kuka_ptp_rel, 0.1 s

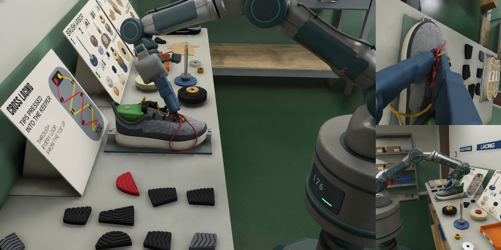R joints 34 54 60 24 104 -16, 560 -238 958, -25 64 -72, 42 75 52, 10. Torso joints 118. Base. Camera 849 650 1502, -29 -79 -54, -94 34 2

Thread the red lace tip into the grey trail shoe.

PTP_REL {A1 -0.04, A2 -0.21, A3 0.44, A4 0.00, A5 -0.23, A6 -0.06}
